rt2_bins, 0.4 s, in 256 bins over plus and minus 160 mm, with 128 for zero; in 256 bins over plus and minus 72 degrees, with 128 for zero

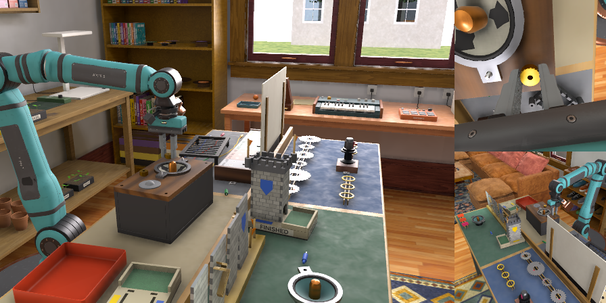R 454 -47 162, 0 0 -100, -97 25 0, 23. Base. Camera 697 -1325 604, -4 95 -32, 100 5 0

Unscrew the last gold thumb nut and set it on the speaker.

0 128 128 124 128 128 128 226 128 128 128
